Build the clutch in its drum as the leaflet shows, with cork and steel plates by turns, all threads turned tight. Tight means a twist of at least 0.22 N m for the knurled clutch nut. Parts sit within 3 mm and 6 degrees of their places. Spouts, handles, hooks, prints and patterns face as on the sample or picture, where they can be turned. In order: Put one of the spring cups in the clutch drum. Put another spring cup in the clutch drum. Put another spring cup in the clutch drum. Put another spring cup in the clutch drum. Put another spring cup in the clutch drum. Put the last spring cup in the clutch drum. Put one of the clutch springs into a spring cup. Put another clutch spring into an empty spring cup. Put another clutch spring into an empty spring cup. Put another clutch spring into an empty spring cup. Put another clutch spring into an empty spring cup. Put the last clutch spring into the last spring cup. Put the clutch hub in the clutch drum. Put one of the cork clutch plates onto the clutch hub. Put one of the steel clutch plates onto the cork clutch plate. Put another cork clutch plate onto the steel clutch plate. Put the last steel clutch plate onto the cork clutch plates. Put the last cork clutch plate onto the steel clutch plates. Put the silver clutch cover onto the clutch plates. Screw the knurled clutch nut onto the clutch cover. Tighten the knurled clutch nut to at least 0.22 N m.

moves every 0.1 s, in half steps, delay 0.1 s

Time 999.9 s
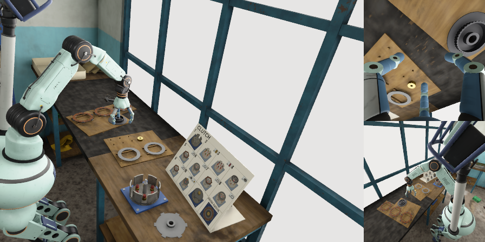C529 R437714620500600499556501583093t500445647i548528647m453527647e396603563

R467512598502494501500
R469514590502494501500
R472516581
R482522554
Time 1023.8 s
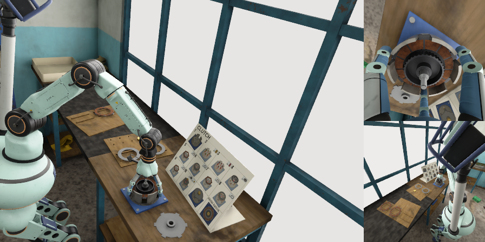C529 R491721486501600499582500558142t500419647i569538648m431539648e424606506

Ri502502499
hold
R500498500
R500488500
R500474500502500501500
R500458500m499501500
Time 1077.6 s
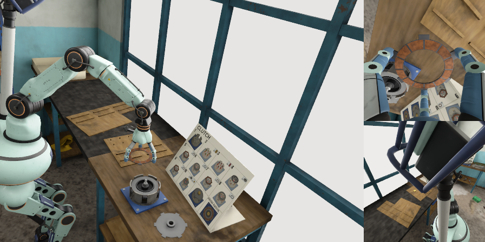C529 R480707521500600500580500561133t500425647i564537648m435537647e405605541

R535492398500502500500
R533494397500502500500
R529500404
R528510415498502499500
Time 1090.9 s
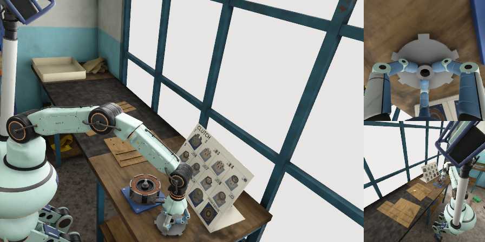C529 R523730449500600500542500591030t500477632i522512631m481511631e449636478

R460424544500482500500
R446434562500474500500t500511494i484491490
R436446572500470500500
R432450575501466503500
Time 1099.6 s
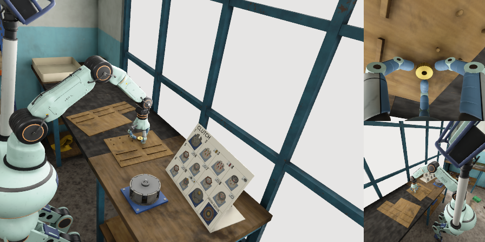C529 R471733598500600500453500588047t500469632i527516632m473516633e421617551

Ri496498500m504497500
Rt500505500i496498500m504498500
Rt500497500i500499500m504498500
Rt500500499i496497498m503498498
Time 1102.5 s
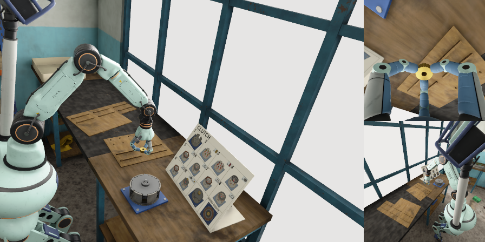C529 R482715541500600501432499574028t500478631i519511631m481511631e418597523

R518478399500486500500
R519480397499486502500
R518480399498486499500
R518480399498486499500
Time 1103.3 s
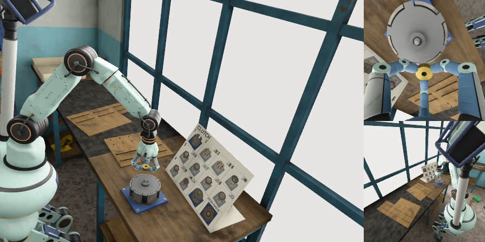C529 R490705494500600501418500558028t500478631i519511631m481511631e419594504

R510504444
R506514472
R503512490
hold
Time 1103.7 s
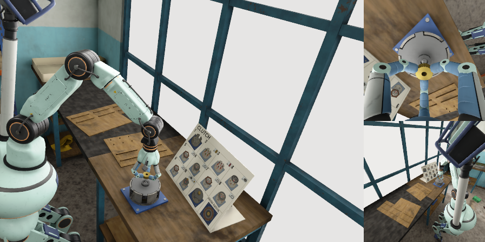C529 R492707486500600500417500556028t500478631i519511631m481511631e421595501

hold
hold
R500500500
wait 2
R498508499499500497500
R498516499498500495500
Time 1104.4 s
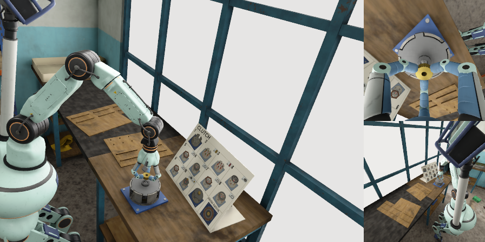C529 R492707486500600500417500556028t500478631i519511631m481511631e421596501

R498518499
R500514500
R500514500
R500512500
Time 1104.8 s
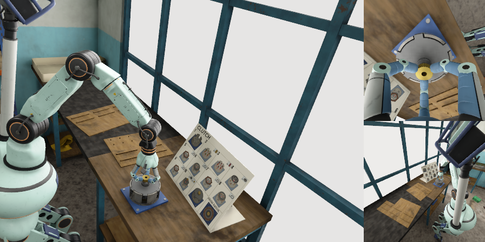C529 R491711486502600499417502556028t500478631i519511631m481511631e422596501

R500508500
R500506500
hold
Ri490496495m508496496
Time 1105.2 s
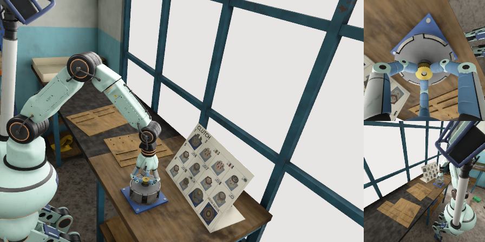C529 R491713485502600499417503556028t500478631i519511631m481511631e423597501

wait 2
R500500500500522500500
R500500500500550500500
R500502500500576500500
R500502500497594501500
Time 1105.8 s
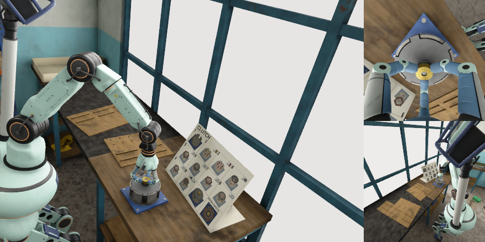C529 R491713485502600499429502570028t500478631i519511631m481511631e423597501

R500500500497600501500
R500500500500602500500
R500502500500604500500
R500502500500602500500
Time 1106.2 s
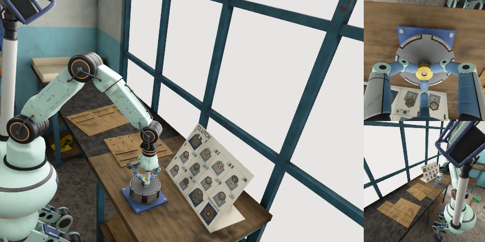C529 R491713485500600497494503600028t500478631i519511631m481511631e423597501

R500500500500602500500
R500500500498604499500
R500500500498604499500
R500500500500604500500
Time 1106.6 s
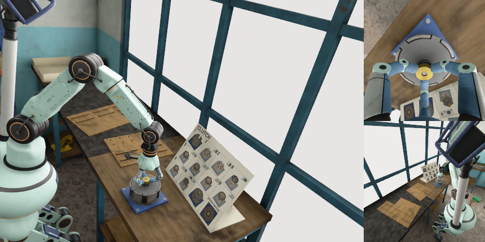C529 R491713485498600498573503569028t500478631i519511631m481511631e424598501

R500500500500602500500
R500500500500602500500
R500500500500602500500
R500500500500604500500
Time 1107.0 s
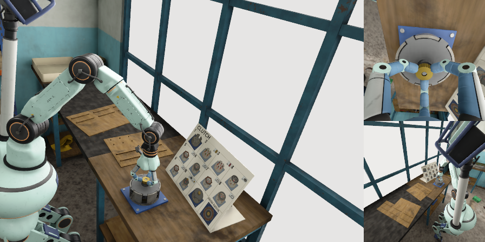C529 R491713486498600500600502508028t500478631i519511631m481511631e425598500

R500500500499602502500
R498500499499602502500t500505497i491496495m507495496
R498500499498602499500
R498500499498602499500
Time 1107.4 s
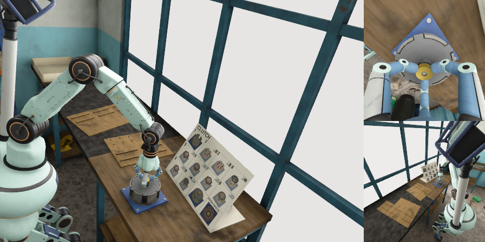C529 R491713486498600502569503428028t500478631i519511631m481511631e424598500

R498500499500602500500
R500500500500602500500
R500500500500604500500
R498500499500604500500
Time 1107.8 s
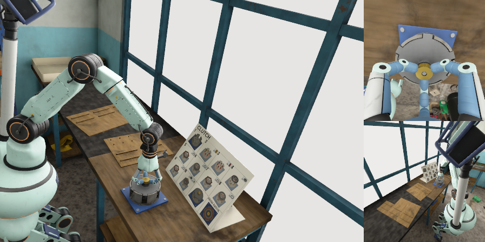C529 R491713485500600503509503400028t500478631i519511631m481511631e424598500

R498500499500604500500
R499500502497602501500
R499500502497602501500
R499500502500602500500
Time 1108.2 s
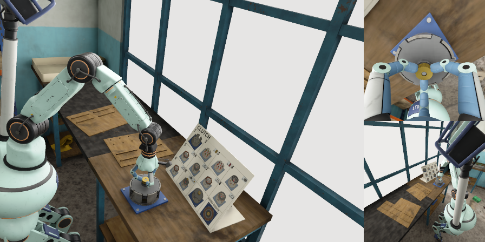C529 R491713485501600502437502423028t500478631i519511631m481511631e423597500

R498500499500604500500
R500500500500596500500
R499500502498560499500
hold
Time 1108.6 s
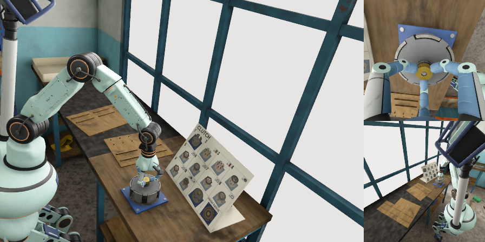C529 R491713485503600501400503493028t500478631i519511631m481511631e423597500

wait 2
R500500500500500500500t500503499i495498498m504497498
Rt500501500i499500500m501500500
Rt500498500i502501500m498501500
Rt500496500i503502500m496502500
Rt500496500i503502500
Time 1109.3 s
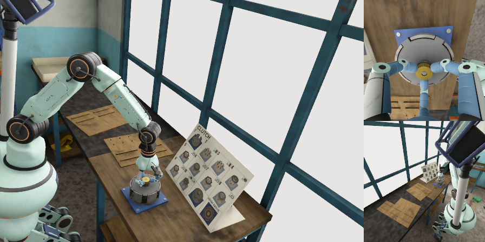C529 R491713485503600500400503497030t500477632i520511632m480511632e423597500

Rt500497500
Ri502501500m499501500
Rt500499501m499501501
Ri501501501m499501501
Ri501501501m499501501
R500500500500488500500
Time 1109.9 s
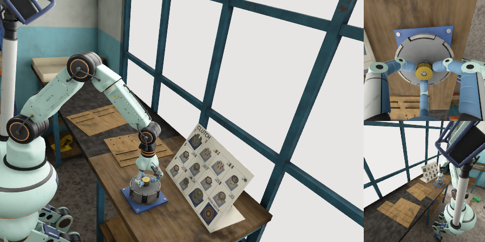C529 R491713485503600500400503497039t500472632i524513632m476513632e423597500

R500500500502464501500
R500500500502438501500
R500500500500414500500
R500500500500398500500
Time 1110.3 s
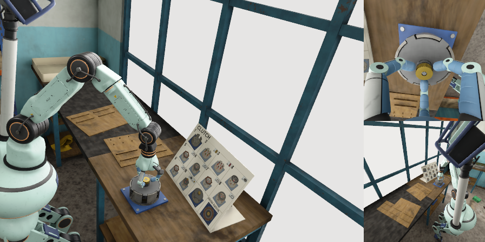C529 R491713485502600501404502471040t500472632i524514633m476514633e423597500

R500500500500394500500
R500502500502396501500
R500502500502396501500
R500500500501398498500
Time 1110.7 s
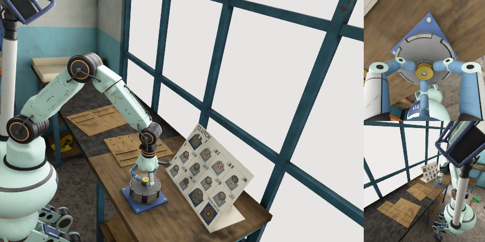C529 R491713486501600502453502412040t500472632i524514633m476514633e424598500

R500498500501396498500
R500500500502396501500
R500500500502396501500
R502500501500396500500
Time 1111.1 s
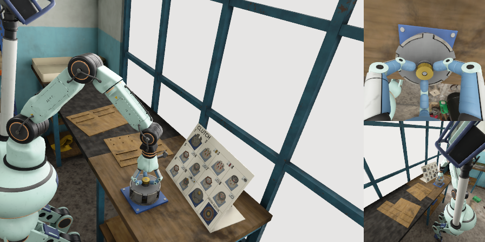C529 R491713486499600502529503404040t500472632i524514633m476514633e424598500

R500500500500396500500
R500500500500396500500
R500500500502396501500
R500500500502394501500
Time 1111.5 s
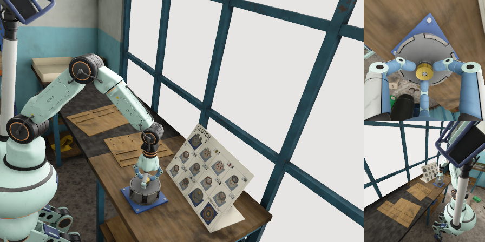C529 R491713486498600501588502452040t500472632i524514633m476514633e425598500

R500502500500396500500
R500500500500396500500
R500500500500396500500
R500500500502396501500
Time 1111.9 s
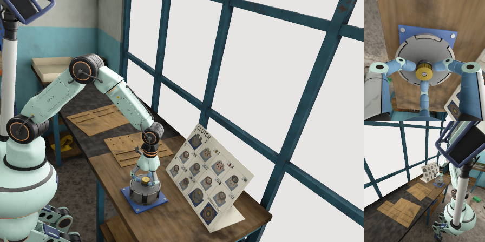C529 R491713485498600499596503529040t500472632i524514633m476514633e425598500

R500500500502396501500
R500500500500396500500
R500500500500396500500
R500500500500396500500
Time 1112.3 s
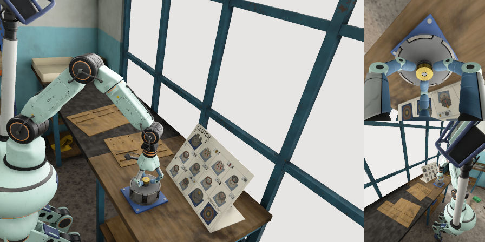C529 R491714485499600497537503593040t500472632i524514633m476514633e424598501

R500500500500396500500
R499500502502396501500
R500500500502396501500
R500500500501394498500
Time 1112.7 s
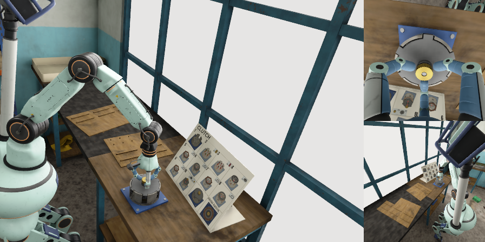C529 R491713486501600498461502592040t500472632i524514633m476514633e424597501

R498500499501396498500
R498500499500420500500
R500500500500460500500
hold
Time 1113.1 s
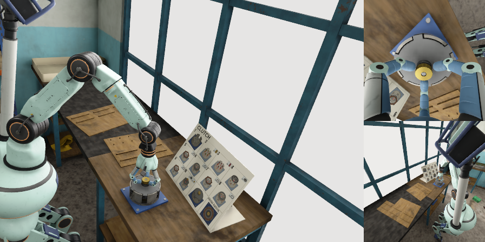C529 R491713485502600499413503549040t500472632i524514633m476514633e423597501

hold
R500500500500500500500t500506500i496497500m504498500
hold
Ri495498500m504498500
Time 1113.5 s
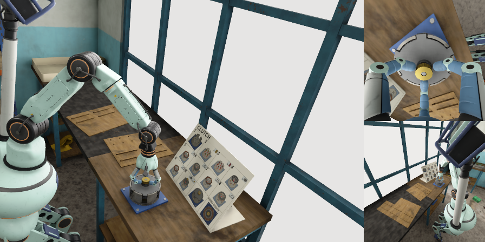C529 R491713486503600499412503548035t500475633i523513633m477513633e423597501

Rt500500499i498499499m502499499
Rt500505496i491495494m508495494
Rt500511493i485491489m515491489
R500500500t500513493i484491488m516491489
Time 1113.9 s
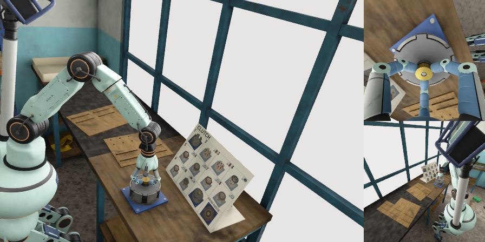C529 R491714486502600499412503548028t500477631i519511631m481511631e423597501

Rt500510495i487493491m513493492
R500498500500504500500t500506497i491495495m508495496
R500498500500524500500t500505497i492495495m507495496
R500498500500548500500i493496496m506496497
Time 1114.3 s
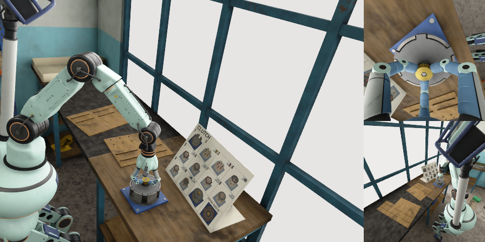C529 R491714486502600499416503554028t500477631i519510631m481511631e423597501

R500500500500576500500t500504498
R500500500500596500500i494497497m505496497
R500498500499602502500
R500500500499604502500t500505497i493496495m506495496
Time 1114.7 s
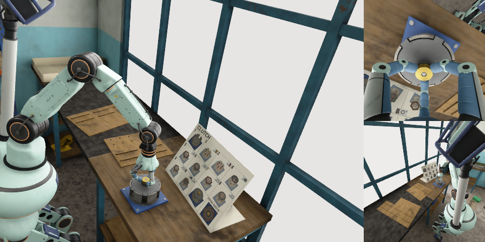C529 R491714486501600498458503591028t500477631i519510632m481511631e423597501

R500500500500604500500i492495495m507495496
R500498500498606499500t500506497
R500500500498604499500
R500500500500604500500
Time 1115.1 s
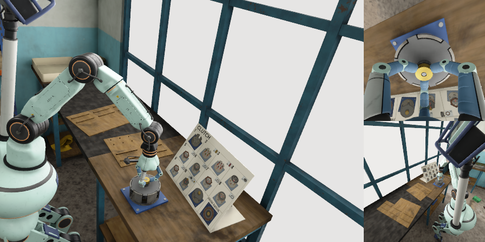C529 R491714486499600497535503594028t500477631i519510631m481511631e424598501

R498498499500606500500
R498498499500604500500
R498500499500604500500
R498500499500604500500
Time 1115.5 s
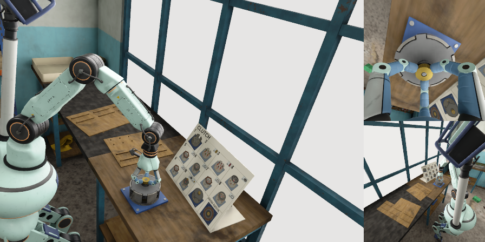C529 R491714486498600499591502541028t500478631i519510631m481511631e425598501

R498500499500604500500
R498500499500604500500
R498500499500606500500t500504498i493496496m506495496
R498500499500604500500
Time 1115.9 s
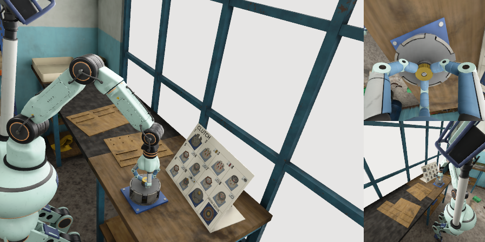C529 R492714485498600501589502455028t500477631i519510631m481511631e425599500

R498498499499604502500
R497500501499606502500
R499500502498606499500
R499498502498604499500
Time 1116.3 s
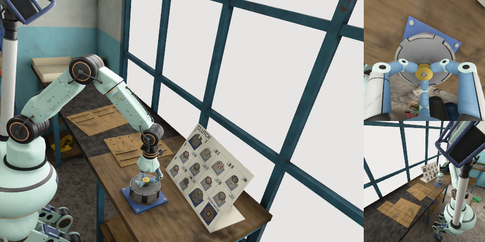C529 R491714485499600502531503405028t500477632i519510631m481511631e425598499

R499500502498604499500
R500500500500606500500
R499498502500604500500
R499500502498604499500t500505497i492496495m506494496
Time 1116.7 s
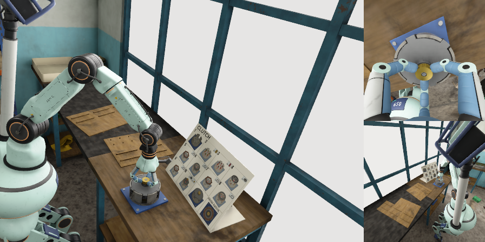C529 R491714485501600503454503411028t500477632i519510631m481511631e424598500

R499500502498606499500
R499498502500604500500
R500500500500604500500
R500500500497598501500
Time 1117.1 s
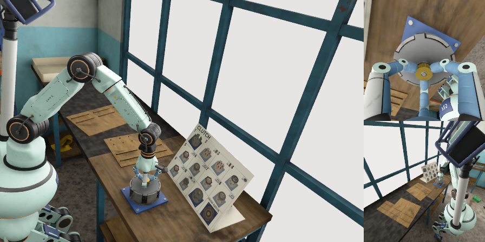C529 R491714485502600502408503460028t500477631i519510631m481510631e423597500

R500498500497562501500
R500498500500522500500t500507496i492495495m507494495
Rt500505497i494496496m506495496
Rt500504498i495497497m504496497
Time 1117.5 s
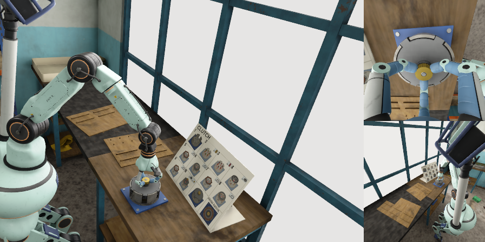C529 R491714485502600500400502497028t500477631i519510631m481510631e423597500

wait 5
Rt500502499i497498499m502498499
Rt500500499i499500500m501500500
Rt500498500i502501500m498501500
Rt500496500i504502500m496502500
hold
hold
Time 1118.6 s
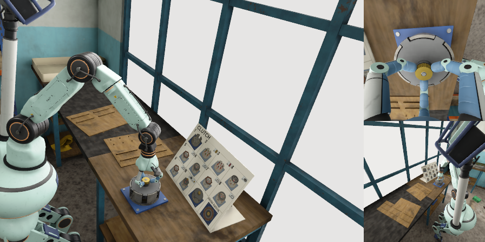C529 R491714485503600500400503497036t500473632i522512632m477512631e423597500

Ri502502500m499501500
Rt500499501m499501501
Ri501501501m499501501
Ri501501501m499501501
R500500500500488500500
R500500500500464500500
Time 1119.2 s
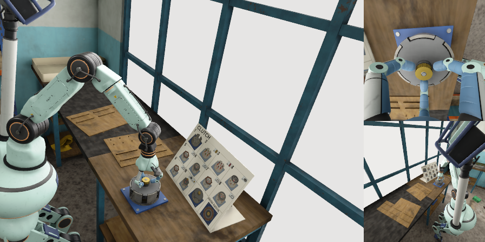C529 R491714485502600500400502495040t500471632i525514633m476514632e423597500

R500500500500438500500
R500500500500414500500
R500500500502400501500
R500500500502398501500
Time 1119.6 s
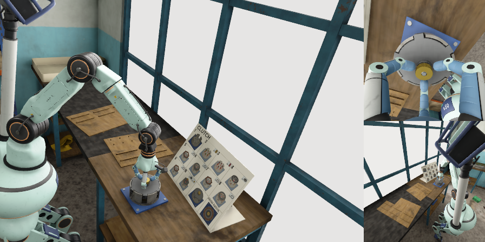C529 R491714485502600501416502446041t500471633i525514633m476514633e423597500

R500500500501396498500
R500500500501396498500
R500498500500396500500
R502500501502394501500
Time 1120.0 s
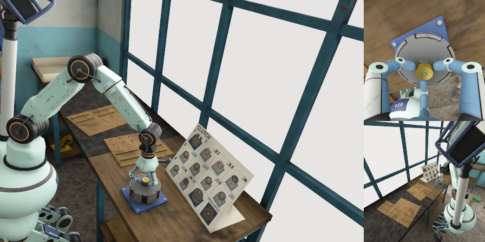C529 R491714485501600502479502402041t500471633i525514633m476514633e424598500

R502500501502396501500
R500500500500396500500
R500500500500396500500
R500500500500396500500
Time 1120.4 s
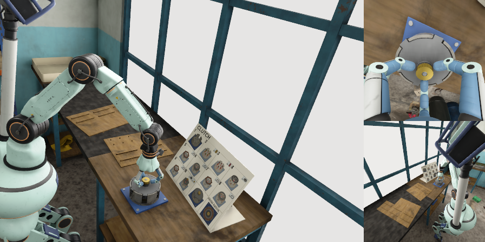C529 R491714486499600502555502416041t500471633i525514633m476514633e424598500

R500500500502396501500
R500500500502396501500
R500500500500396500500
R500500500500396500500
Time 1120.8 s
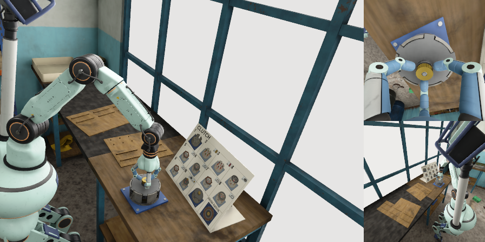C529 R491714486498600500599502490041t500471633i525514633m476514633e425599500

R500500500502396501500
R500500500502396501500
R500500500500394500500
R500500500500396500500
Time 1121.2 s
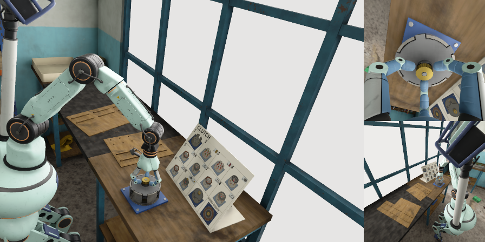C529 R491714485498600498578503563041t500471633i525514633m476514633e425598501

R500500500500394500500
R500500500500396500500
R500500500502398501500
R500500500502396501500
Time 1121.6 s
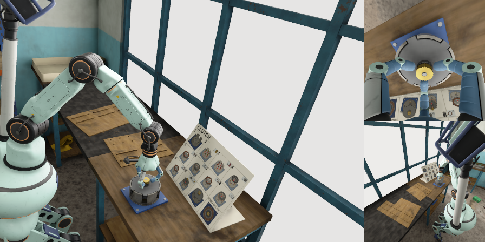C529 R491714485499600497519503598041t500471633i525514633m476514633e424598501

R500500500501396498500
R499500502501394498500
R499500502500394500500
R500500500500396500500
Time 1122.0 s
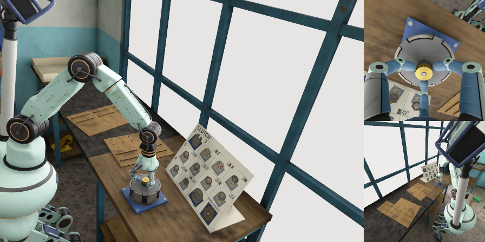C529 R491714486502600498436503577041t500471633i525514633m476514633e423597501

R501500498500420500500
R499500497500462500500
R500500500
hold
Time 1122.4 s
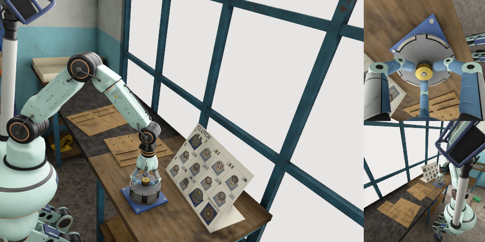C529 R491714485502600499412503548041t500471633i525514633m476514633e423597501

hold
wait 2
R500502500
hold
hold
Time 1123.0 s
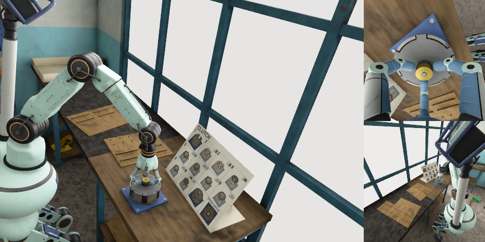C529 R491714486502600499413503549041t500471633i525514633m476514633e423597501

hold
Rt500506500i496498500m504498500
hold
Ri495498500m504498500
Rt500498500i499500500m501500500
Rt500502498i495497497m506497497
